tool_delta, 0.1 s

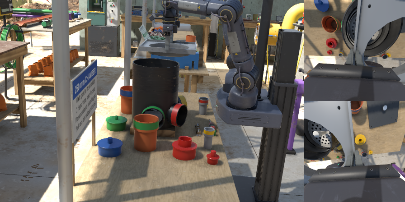R 125 292 2108, 0 100 0, 13 0 99, 6. L 91 291 1826, 0 100 0, 12 0 99, 6. Base. Camera 1420, 1 30 95, 100 -4 0

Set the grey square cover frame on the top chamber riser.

R500501499500501501494 L499501499500499500494 B495531531
